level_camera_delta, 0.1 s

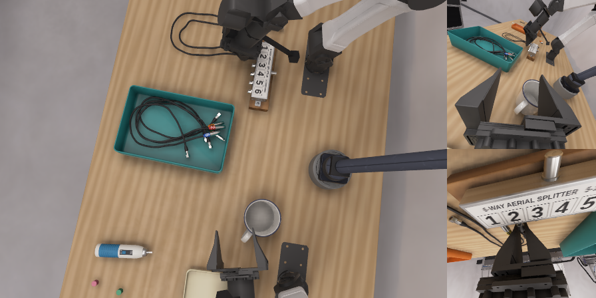R 54 798 392, -39 92 6, -15 0 -99, 10. L 21 682 -71, -6 17 98, 99 -14 8, 75. Camera 1628, -1 99 17, 100 1 0

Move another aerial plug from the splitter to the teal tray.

R434471505503501532490 L500500500500500500500
